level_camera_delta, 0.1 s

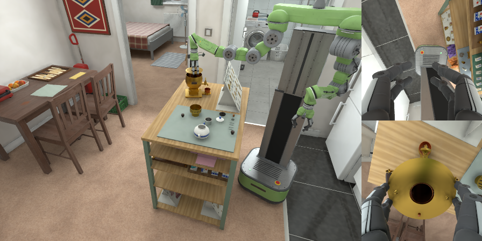R 103 696 1706, 3 100 1, 12 0 -99, 126, tips 19 -74 146, 18 74 146, -18 75 146, -18 -73 146. L 775 858 1108, 0 100 0, -79 0 62, 40, tips 18 28 146, 18 -28 146, -18 -28 146, -18 28 146. Base. Camera 1794, -1 58 81, 100 2 0

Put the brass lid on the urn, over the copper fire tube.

R500504500501500498491t499526505i502461506m502458506r502545506 L500500500500500500499t500500500i500500500m500500500r500500500 B500500500
